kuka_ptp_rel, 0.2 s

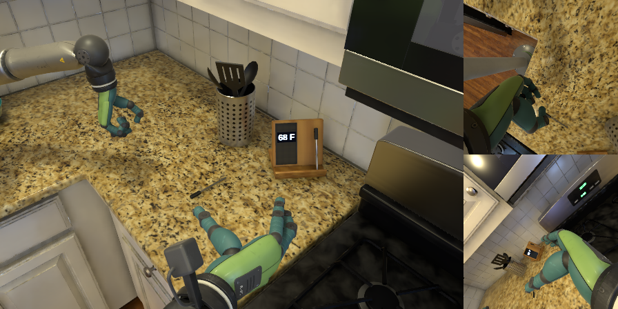R joints 37 45 -16 128 58 -55 99, 523 -118 325, 22 96 -19, 97 -24 -6, 96, tips 15 -12 123, 21 106 124, 4 106 125, -13 107 122, -28 104 102. L joints 58 81 -45 119 -85 93 29, 444 376 167, 68 -19 -71, 72 -1 70, 10, tips 17 -29 106, 18 -65 108, 6 -44 75, -10 -40 66, -21 -39 60. Camera 381 -425 706, 30 71 -64, 92 -39 0

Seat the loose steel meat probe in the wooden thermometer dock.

R: PTP_REL {A1 -0.02, A2 0.03, A3 0.04, A4 0.07, A5 0.00, A6 -0.01, A7 0.04}
L: PTP_REL {A1 6.10, A2 -7.47, A3 -9.90, A4 -2.07, A5 -1.60, A6 1.06, A7 -3.10}
L: GRIP(10.1)
